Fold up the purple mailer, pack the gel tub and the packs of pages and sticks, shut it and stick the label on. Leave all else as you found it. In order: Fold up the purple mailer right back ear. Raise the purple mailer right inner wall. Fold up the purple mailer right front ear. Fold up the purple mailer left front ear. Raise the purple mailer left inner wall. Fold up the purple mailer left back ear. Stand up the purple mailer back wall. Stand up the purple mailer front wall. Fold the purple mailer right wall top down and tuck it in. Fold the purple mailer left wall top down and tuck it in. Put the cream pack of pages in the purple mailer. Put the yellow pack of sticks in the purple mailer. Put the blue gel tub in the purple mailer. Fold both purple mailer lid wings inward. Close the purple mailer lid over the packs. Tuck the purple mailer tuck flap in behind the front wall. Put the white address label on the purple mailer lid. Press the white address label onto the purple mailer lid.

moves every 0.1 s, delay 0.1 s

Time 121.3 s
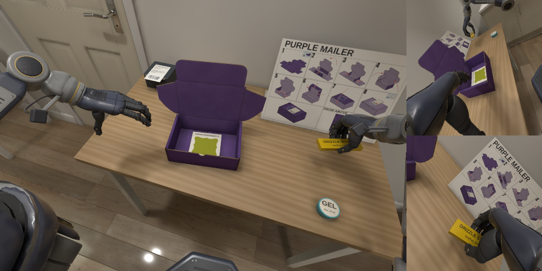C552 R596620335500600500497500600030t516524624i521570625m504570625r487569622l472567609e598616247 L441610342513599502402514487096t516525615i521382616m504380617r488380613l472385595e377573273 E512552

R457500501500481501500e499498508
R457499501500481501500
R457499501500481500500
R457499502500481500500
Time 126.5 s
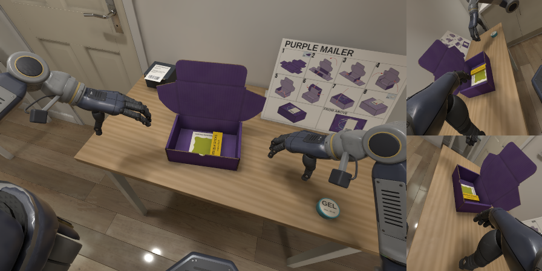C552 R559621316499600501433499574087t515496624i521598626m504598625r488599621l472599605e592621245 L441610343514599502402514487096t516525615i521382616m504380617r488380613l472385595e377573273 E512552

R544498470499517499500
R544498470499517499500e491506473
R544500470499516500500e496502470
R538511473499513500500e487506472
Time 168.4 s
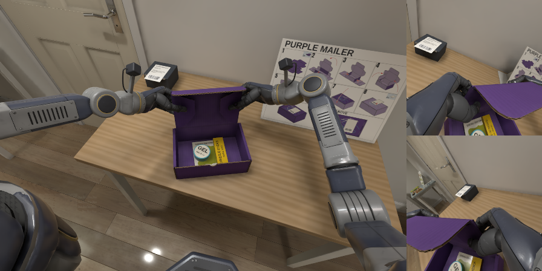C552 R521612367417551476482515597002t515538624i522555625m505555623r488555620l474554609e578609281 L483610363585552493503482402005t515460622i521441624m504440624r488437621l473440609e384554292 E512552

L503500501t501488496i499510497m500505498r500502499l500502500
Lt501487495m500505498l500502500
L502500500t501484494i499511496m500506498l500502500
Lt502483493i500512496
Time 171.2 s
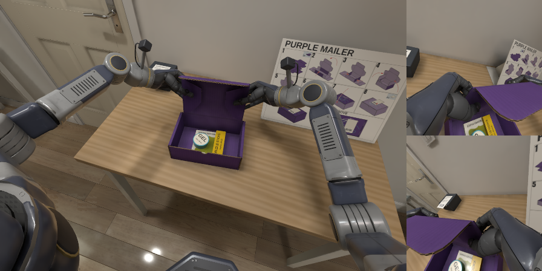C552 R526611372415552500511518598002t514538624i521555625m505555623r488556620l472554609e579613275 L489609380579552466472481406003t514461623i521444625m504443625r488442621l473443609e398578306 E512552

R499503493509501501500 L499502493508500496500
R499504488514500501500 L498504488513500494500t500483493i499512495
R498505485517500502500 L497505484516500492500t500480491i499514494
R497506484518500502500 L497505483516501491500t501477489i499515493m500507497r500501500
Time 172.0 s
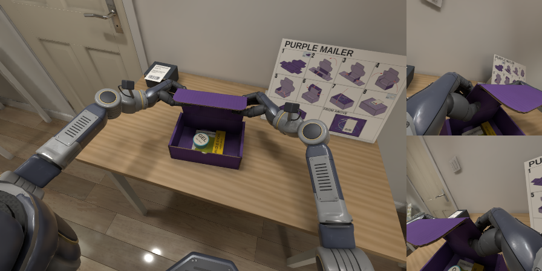C552 R525613364413543522511474596002t514538624i521555625m505556623r488556620l473554608e571627257 L487611371589543485472526408002t516461623i523443625m504443625r488442621l473443609e397602288 E512552

R498512486519498502500t500525489i499486494m499493497r501500500 L498511485517503491500e525537475
R497513487518497502500 L498512486516503491500e527531479
R497514488518497502500 L498513487516503492500e527525483
R498515489518496502500 L498515488517503492500e525519489
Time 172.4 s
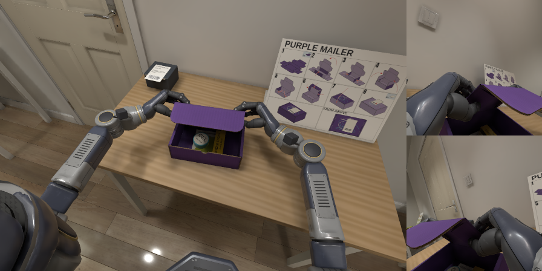C552 R523616359411535530508448585002t514538624i521555625m504556623r489557620l473554609e565632248 L485614365594534492474552418002t515461623i523444625m504443624r488442621l473443609e406618277 E512552

R498516491517496501500 L499515489516504492500
R498515493514497501500 L499514492513504494500
R499512496510498502500 L500512495509503496500m501507498r500503499
R499509498505499502500 L501508497505502497500
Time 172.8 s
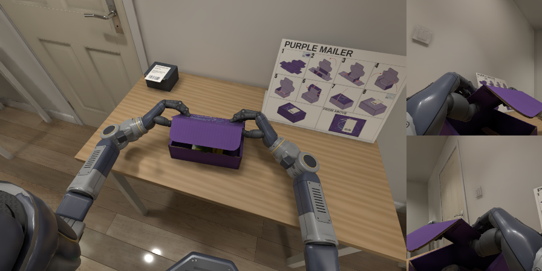C552 R523620355409525534505427569002t514538624i521555625m504556623r489557620l473555609e561633246 L484619361597525494477572435002t515461623i523444625m504443624r488442621l473442609e416625274 E512552

R499506500501499501500i499488495r499500500
hold
hold
L501503500t500477490
L498505498t500489496i498507497m500503499r500502499
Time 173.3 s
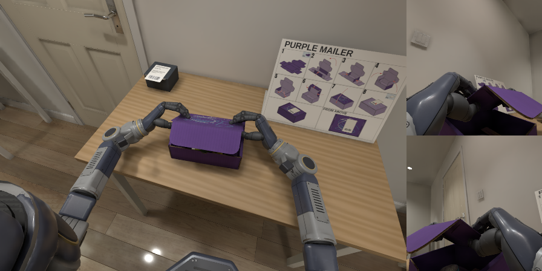C552 R523621354409525534505426567002t514538624i521555625m504556623r488558620l473555609e561633246 L484620361597524494478574437002t515461623i523445625m504443624r487442621l473442609e417625274 E512552

L495506496t500501500i500499500m500500499r500499500l500499500
R500503501 L487506499499500503500t500501500i500498500m500499500r500499500l500499500
L481504502500500505500t500502500i501497500m500498500r500498500l500498500
Rt502527488i499490496m501494498r501498500l498495499 L483501503504501508500t500503500i501497500m500498500r500498499l500498500
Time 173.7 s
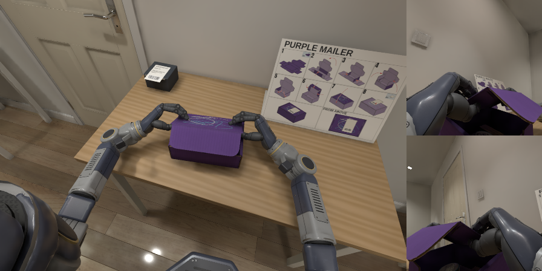C552 R522621354409525533504426567002t513537624i521553624m504556623r488558620l473557609e561633246 L482621360597525494477574437007t514463624i523442625m504440625r487439622l474440609e416625273 E512552

L490499501508503510500t501509500i500492500m500493499r500495499l500492500
L498497498510505511500t501519500i500483500m500486499r500488499l499485500e487490510
L502497496512505511500t501527500i498476499m500480499r501483501l498479501
L504497495513505512500t500526500i498475499m500480501r501479501l499476498
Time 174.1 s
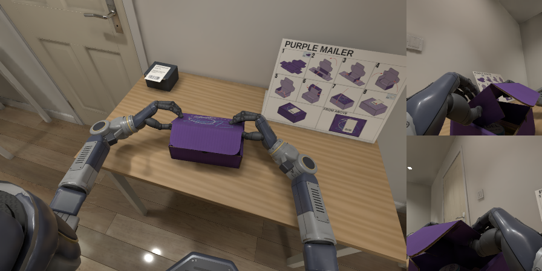C552 R523621354409525533504426567002t513538624i521554625m505556623r488558621l472556610e561633245 L478621360591541494462577448036t515479624i523427626m504428625r487429621l473427610e410620277 E512552

L504497495513506512500t500516500i498485500m500484500r500484501
L504497496513506511500t500506500m500491500r500489500
L504498496513506511500t499504500l500497499e490489509
L504498495513506512500
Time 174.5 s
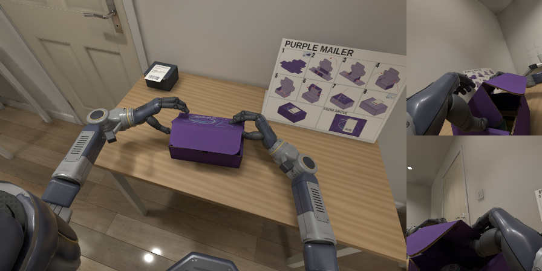C552 R523621354409525533504426567002t513538624i521554625m505556623r488558621l472556610e561633245 L479621358582557496445577468074t516497624i521407625m504408625r488409622l473407608e407616281 E512552

L504498495512505512500t498504500
L504498495512505511500
Rt503526488i499489495 L504498495511505510500
L503501496508503506500t499502499
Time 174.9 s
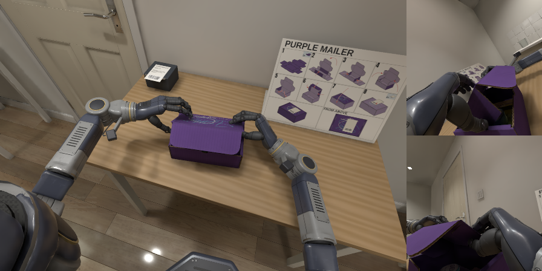C552 R523621354409525533504426567002t513538624i521554625m505556623r488558621l472556610e561633245 L480620357572569501432572485076t515499625i521407625m504408625r488408622l473406607e404613283 E512552

L501503498504501502500t500501500
L500506500501499499500t499500500
L500509500500498497500
Lt499503499
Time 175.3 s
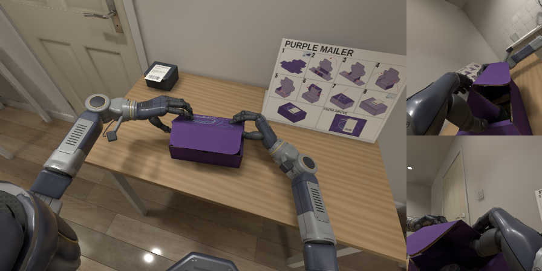C552 R523621354409525534504426567002t513538624i520555625m505556623r488558621l472557610e561632246 L480621356569572506428569491073t516496625i521407625m504408625r488408622l473406607e404614282 E512552

L503507500t498506499
hold
Lt498509499
R500503499t503520492i500491497m500495499r500498499l500496499 Lt497510499
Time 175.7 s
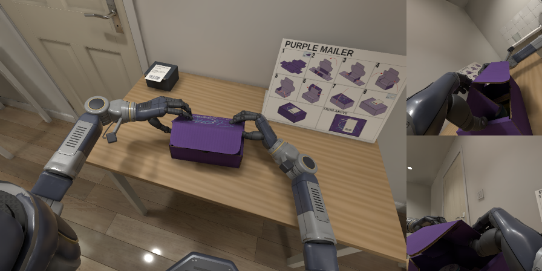C552 R523621355409525534504426567002t513538624i520555625m505556623r488558621l472557610e562632246 L479622357569572506429570491071t516494624i521407625m504408625r488408622l473406607e404614282 E512552

R503504496498499501500t501507498i500497499m500498500r500499500l500499500 L504506499500499498500t497511499
R508505492498498500500t500499500i500501500m500501500r500501500l500501500 L504506499500498498500t497511499
R515502492499499497500t500498500i500502500m500502500r500502500l499502500 L503506499500498499500t497512499
R520499494499500494500t500497500i500503500m500502499r500503499l499502499 Lt497514499
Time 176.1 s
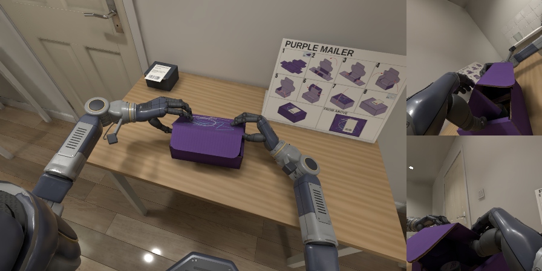C552 R525622352409526532502426568006t513536624i520556625m504558625r488560622l474559610e562633245 L480622356570571507429570490070t515493624i521407625m504408625r488408622l473406607e405614281 E512552

R517496496497503490500t500497500i500503500m500503499r500503499l499503499 Lt497516499
R511495496495506487500t501488499i500512499m500510499r500509500l499515499 Lt498517498
R507495496494507485500t502478499i500518499m500518500r500515501l499517500 Lt498518497
R506494497494507485500t501475500i500530498m500529500r500521501l498524500 Lt498518497
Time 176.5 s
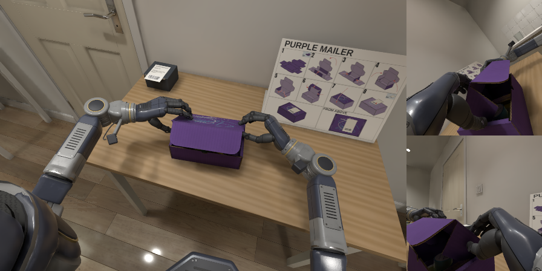C552 R531621351418546536493431573033t514523624i521570625m504571624r488571621l472573609e561633242 L479621357570571508429570489072t515494625i521407625m504408625r488408622l473406607e404615281 E512552

R504493496495507485500t501476501i500526500m500522502r500524500l500522498 Lt498519497i500501500
R503492495496508485500i500515500m500514500r499516500 Lt498519497
R499489490498509485500t500493500i500504501r499509499l501506498 Lt498520496i500502500
R496486486501510485500m500502500
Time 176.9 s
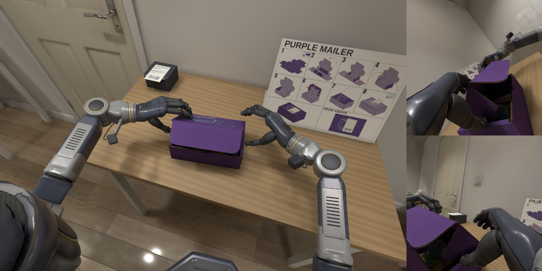C552 R532618348435564541488438578080t515499625i521595625m504594625r487594622l472595607e560634239 L479621357570571508430570489072t515495625i521407625m504408625r488408622l473406607e404615281 E512552

R492484482503510485500r500501500 Li501502500
R489483480504510486500
R489482479505510486500 Lt499519496i501503500m500501500r500502500l500502501
R489482479506511486500 Lt500507500i500509501m500505500r500506500l500506502
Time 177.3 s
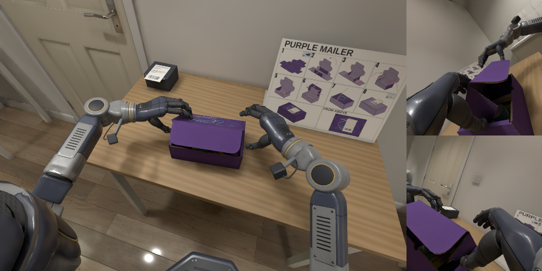C552 R530612342455573552487437577080t515499625i521595626m504595625r487595622l472595607e555634233 L479621357570571508430570489073t515496625i521407625m504408625r488408622l473406607e404615281 E512552

R489483479506511486500 Lt501493501i500515501m500508500
R488483479505510487500 Lt501486501i500517500m500508500l500503501
R484486482504509489500 Lt500492501i500516499m500507500r500502500l500501500
R479490485503507491500 L503503499t500493500i500515498m500512499r500510500l500509500
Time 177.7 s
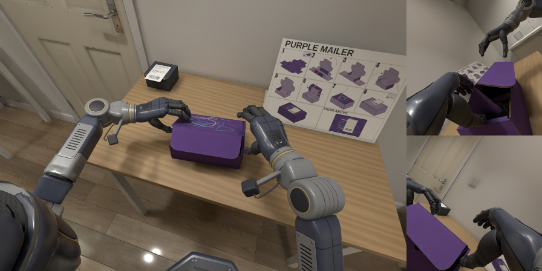C552 R525604333479575563486434574080t515499625i521595626m504595625r487595622l472595607e550634224 L480623357569572508429570489052t516486626i521420626m504416625r488413622l473411609e405615281 E512552

R473495489503504494500 Lt499514498i500484499m500490500r500494500l500495498
R469500494 Lt499516498i500478499l499491498
R467502497 Lt499516498i500477498r500490499
R468503498 Lt500516499i500488499
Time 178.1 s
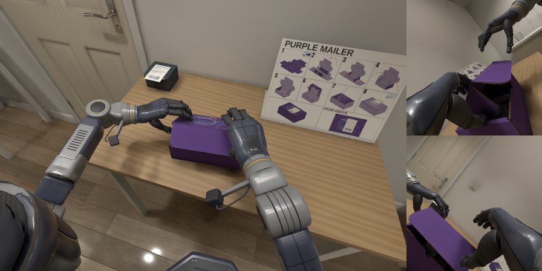C552 R513603329487574566485433573080t515499625i521595626m504595625r487595622l472595607e552634225 L480622356570571508430571489066t515489625i521406625m504410625r488409622l472407608e405615280 E512552

R471503498 Lt500517498i501495499
R477502498 Lt500518498i501500500
R487501498 Lt500519498i501504501
Lt499520497i501506501
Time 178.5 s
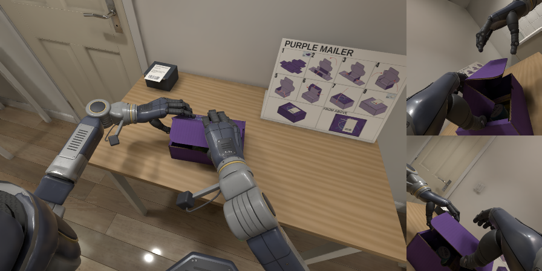C552 R501604329488574566485433573080t515499625i521595626m504595625r487595622l472595607e556634234 L480622356570571508430571489073t515491624i521398624m504408625r488407621l472406607e405615280 E512552

Lt499521497i501507501
Lt500522496i500507501
Lt500522496i500506501
Li500506501
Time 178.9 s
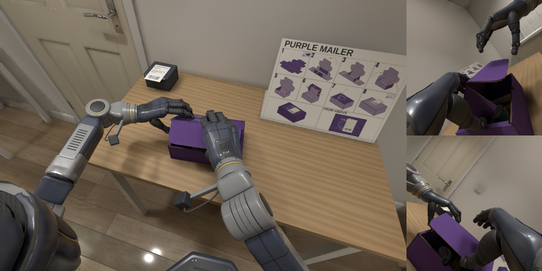C552 R501604329487574566485433573080t515499625i521595626m504595625r487595622l472595607e556634235 L480622356570570508430571489073t515494624i521404625m504408625r488407621l472406607e405615281 E512552

R499501500 Li500506501
Lt501520496
R498501500 Li500505501
Lt502518496
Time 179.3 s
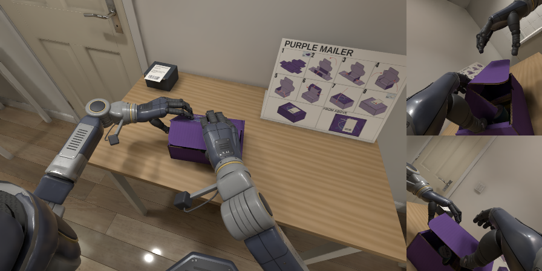C552 R501604329487574566485433573080t515499625i521595626m504595625r487595622l472595607e556634235 L480622357570571508430571489072t515495624i521408625m504408625r488407621l472406607e405615281 E512552

Lt502516497
hold
R500503504 Lt502516497
R501510510500501500500 L498505499499501500500
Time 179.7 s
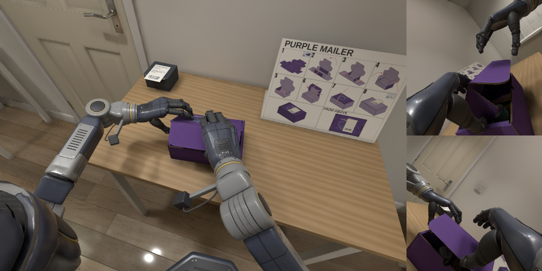C552 R501605329487574566485433573080t515499625i521595626m504595625r487595622l472595607e556634235 L480622357570571508430571489071t515494623i521408626m504408625r488407621l472406607e405615281 E512552

R502515514
R502515513 Li500502500
R502514512
R502514512
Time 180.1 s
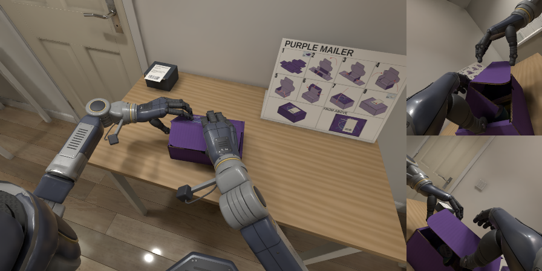C552 R502611336488574566486433573081t515499624i521595626m504595625r487595622l472595607e555634234 L480622357571571507430571490071t516494623i521409626m504408625r488407621l472406607e405615281 E512552

R503514513
R503513514t501501500e504499505
R503511516 Li500501500
R503509516
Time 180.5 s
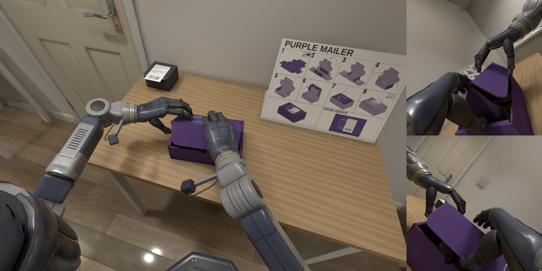C552 R503617341488574566486433573081t515498624i521595626m504595625r487595622l472595607e556634235 L480622357570571507430571490070t516494623i521409626m504408625r488407621l472406607e405615281 E512552

R502506512t500502500 L500505498501502503500i501500500e496495504
L502505497502506508500
R500501501 L503506497502508511500i500499500
R500501500 L505507496503508512500t500514498
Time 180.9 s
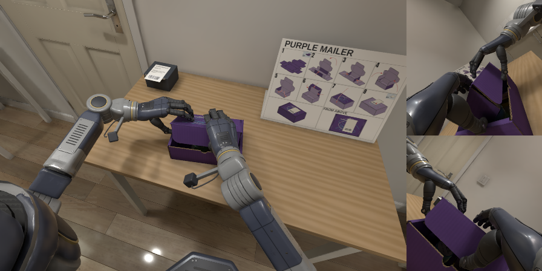C552 R504619345488574566486433573082t516498624i521595626m504595625r487595622l472595607e558634238 L481623356564577504423564496072t517495623i521408625m504408625r488407621l472406607e402611285 E512552

R500502498t499503500 L505507495504508513500t500516498
R500504496 L505508495504509515500t499516498i501500500
R503505493497499499500t499504501 L503508495503506515500
R509506489491497498500 L499506495500501512500
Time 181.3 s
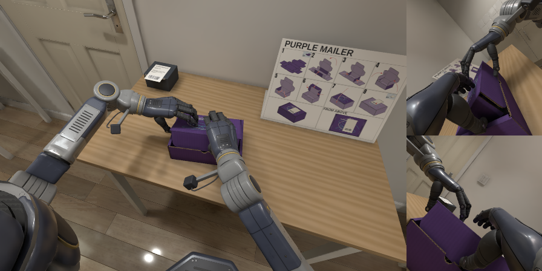C552 R504621344488576564485435574080t515499624i521595626m504595625r487595622l472595607e557634235 L482624354548588503412547508072t516495623i520407625m504408625r488407621l472406607e400604292 E512552

R513506485486495497500 L495505495498498509500e492489501
R513506483485494496500t500499500 L494504496497496508500i501501500
R513506483485494496500 L494503496497496508500
R514506484485494496500 L495502496497496508500i501502501
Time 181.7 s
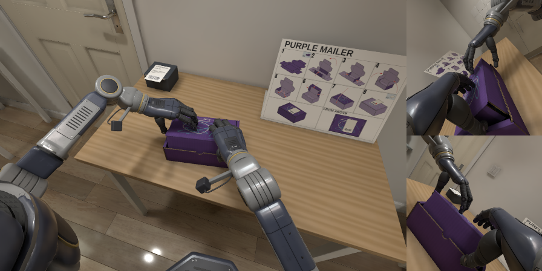C552 R509624337488587548477450584079t515501625i521595626m504595625r487595622l472595607e557634234 L480625353538593502407537503079t515501622i521406625m504408625r488407621l472406607e398601292 E512552

R511507486486495496500t500499500 L497504496497497510500t500510498
R505511490488497496500 L499507495498499515500
R501514494489499496500i500497500 L500509495499500517500t500505498i500502500
R500514496491500497500 L501509496500500516500t499508498e498478516
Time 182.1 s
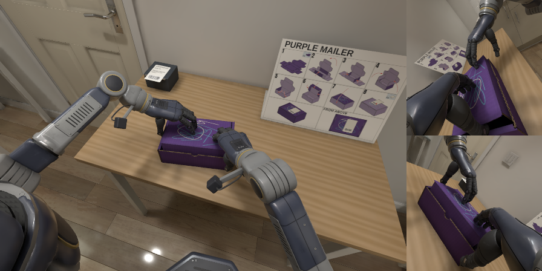C552 R512628331490595530469468590082t515500625i521597625m504596625r487595622l472595607e560634239 L479627351521598500402521499082t515505622i522408626m504408625r488407621l472406607e396596294 E512552

R500514497493501498500i500496500m500497500 L501509496500500514500t500506499e500481515
R499516498m500496501 L502510497500500513500t500511498
R499517499i501494501m500494502 L502511497500500513500t501509498i499507501
Ri501493501m501493502 Lt501511498m500502501
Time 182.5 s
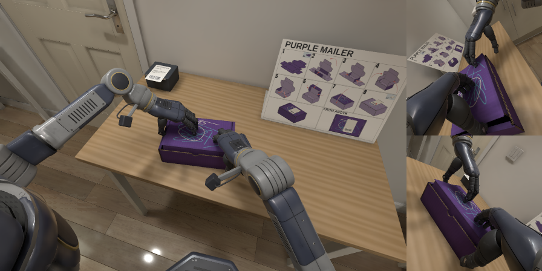C552 R513629331492596527470471591084t515500625i520598624m503598623r487595622l472595607e561633242 L479627352514599500401514498081t514501622i522404624m504406625r488407621l472406607e396591298 E512552

Ri501492502m501492503 Lt501509498i499508502
Ri501491502 Lt501511498i499509502m500503501
Rm501491503 Lt502509498i499510502
Rt500498499i501493501m501492503r500502500l500503499 L503509497499501513500t502511498
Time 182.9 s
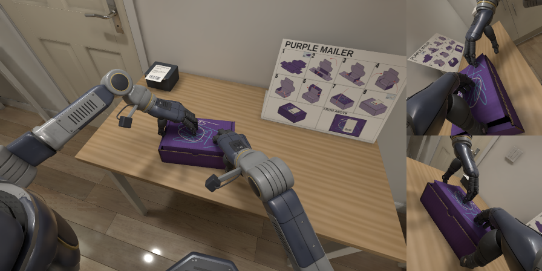C552 R513629331491596528470470591083t515500625i521597625m504598624r487595622l472595607e561634241 L479628352515599501401515498081t514502622i522404625m504407625r488407621l472406607e396591298 E512552

R500509499t500498500i501493501 L500505498499501508500t502508499i498511502
R500502499t500498500 L497500498500501501500t502511498
R500497500494499498500 L496496499501500497500t502508499m500502501
R500493501i500493501m500492502 L494493499501500494500t502510499i500508501m500499500
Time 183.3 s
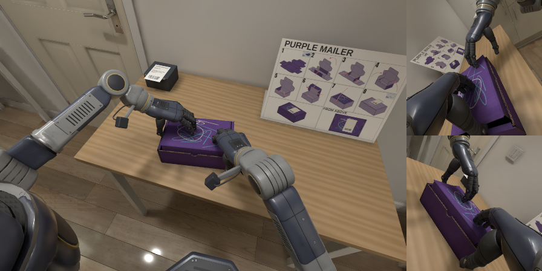C552 R512628331492596526470473591084t515497625i522596625m505597626r487597622l472597606e561633243 L478627351520598500402520499078t515503621i520412626m504409626r488407621l472406607e395593295 E512552

R500491501i499495501m499492501 L494491498501500494500t501507499i500498500
R500490500m499495500 L495491499500498496500t499509498i501494499
R500492500i499504500m499503499 L496492500500498498500t499493503i501493499
R501495501i500506499m500506498 L492494501500498500500t499491504
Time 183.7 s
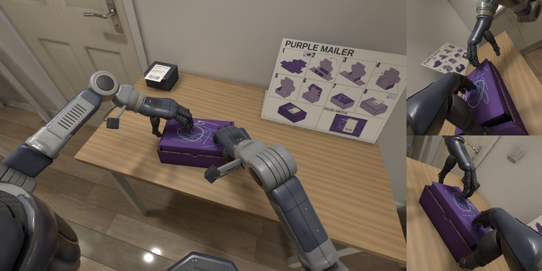C552 R512624331493597523469476592078t515497625i521591626m504590627r487597622l472597606e564631251 L476623351529596501404529497086t516510621i521410626m504408626r488407621l472406607e394597291 E512552

Rm500506499 L487496502500497500500t499490503e494496495
Rm500503499 L484498502t500493502e494496494
Ri500501500 L488499501500499500500
Lt500498500
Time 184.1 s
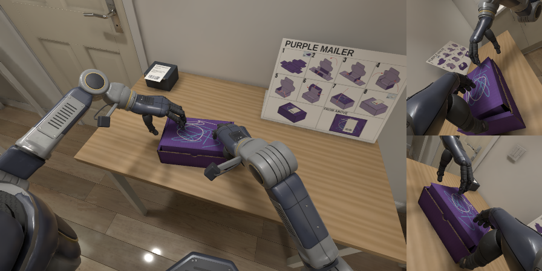C552 R512624332493597523469476592084t515497625i521596625m504596625r487597622l472597606e565630252 L470622352530596501405530495077t515500625i521408626m504408626r488407621l472406607e392596289 E512552

hold
hold
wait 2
R501499498
R502499498
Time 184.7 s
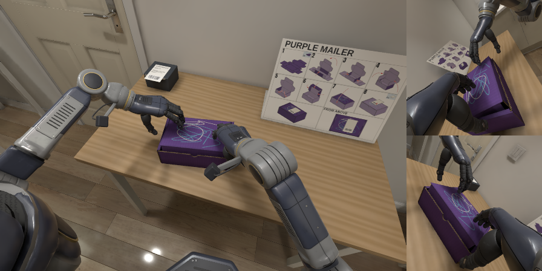C552 R513624332493597523469476592084t515497625i521596626m504596625r487597622l472597606e565630252 L470622352529596501405529494075t515499624i521408626m504408626r488407621l472406607e392596288 E512552

hold
hold
hold
R496502496500499500500 L498503494500499503500
R492504492500498500500 L496506489500499506500
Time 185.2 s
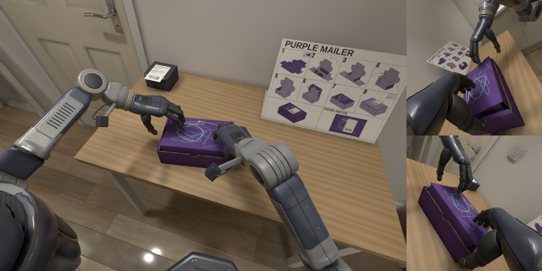C552 R513624331493597523469476592084t515497625i521596626m504596625r487597622l472597606e564631251 L470622352529596501404529494075t515499624i521408626m504408626r488407621l472406607e392595288 E512552

R490505491500497500500 L496506487500500507500
R490505491501497500500 L496506487499500507500
R494510493 L498507491499500509500
R498513496 L501508495499500511500
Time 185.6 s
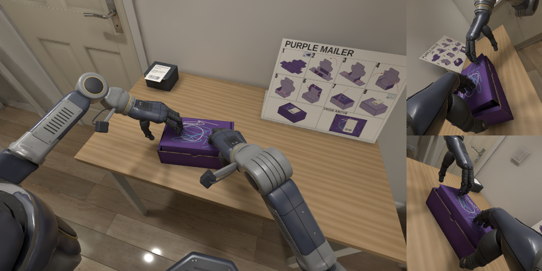C552 R508626328492597523465476591084t515497625i521596626m504596625r487597622l472597606e562632247 L467626347518598501402518493075t515499624i521408626m504408626r488407621l472406607e390593286 E512552

R501513498 L502508497500500510500
R501511498 L502507498500500507500i500500499
R501509498 L501505498500500505500
R501507498 L501504498500500503500e500494505
